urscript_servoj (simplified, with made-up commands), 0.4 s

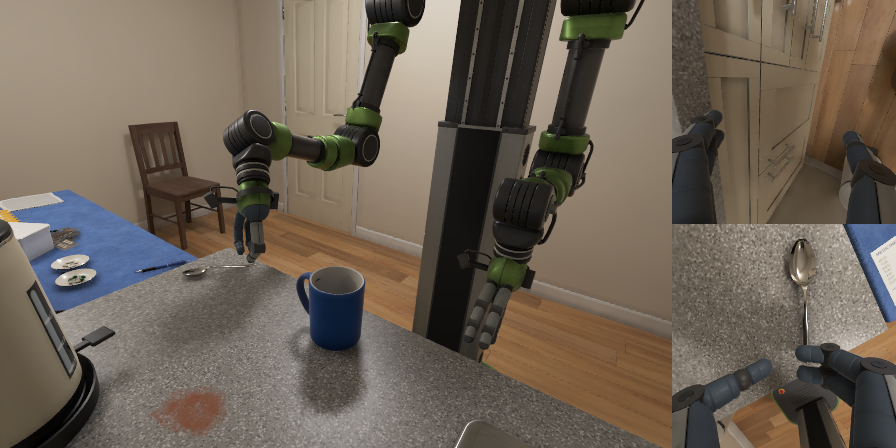R joints 2 16 89 33 -82 113, 623 -189 943, 13 -6 -99, -44 -90 0, 22, tips 0 -20 129, 12 19 131, -12 19 131. L joints 0 -11 109 0 -105 0, 452 221 864, 53 0 -85, -85 0 -53, 126, tips 0 75 145, 12 -74 147, -12 -74 147. Torso joints 715. Camera 1006 314 1262, -74 -56 -37, -62 79 3
right: servoj([0.0391, 0.2854, 1.5611, 0.5837, -1.4275, 1.9768])
right: rq_move(210)
right: set_thumb([0.000, -0.020, 0.129])
right: set_index([0.012, 0.019, 0.131])
right: set_middle([-0.012, 0.019, 0.131])
left: servoj([-0.0017, -0.1897, 1.8976, 0.0003, -1.8408, 0.0025])
left: rq_move(0)
left: set_thumb([0.000, 0.075, 0.145])
left: set_index([0.012, -0.074, 0.147])
left: set_middle([-0.012, -0.074, 0.147])
set_torso([0.715])

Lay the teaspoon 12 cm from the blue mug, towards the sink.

right: servoj([0.1095, 0.2857, 1.5139, 0.6214, -1.4425, 1.8725])
